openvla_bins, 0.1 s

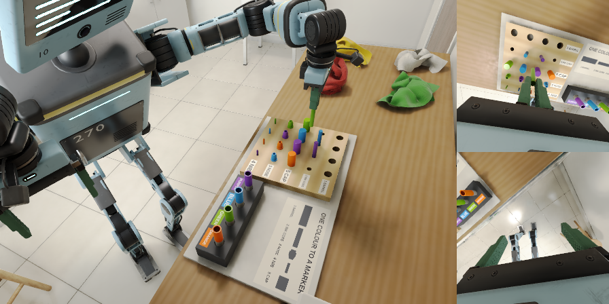R -299 101 524, 9 71 70, -75 51 -42, 110. L 238 -135 818, 9 71 70, -42 66 -62, 10. Base. Camera 702, -9 -71 -70

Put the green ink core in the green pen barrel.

128 128 128 128 128 128 255 115 136 117 128 128 128 0 128 128 128
